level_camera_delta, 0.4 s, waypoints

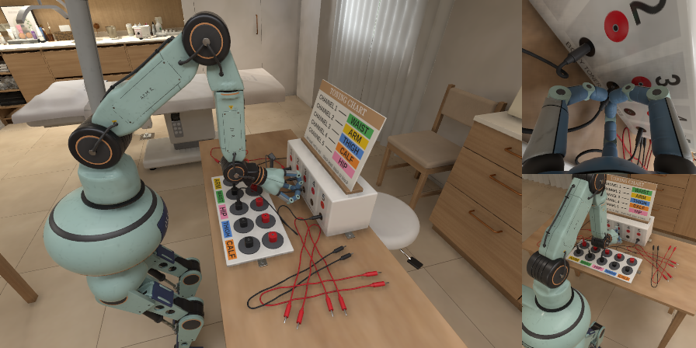R 116 567 715, 83 52 21, 46 -42 -78, 6, tips 0 -11 132, 8 5 129, -10 9 133. Base. Camera 612, -1 57 82, 100 2 0

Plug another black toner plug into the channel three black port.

R503501501500500500494t500508495i497498498m509491492 B500500500
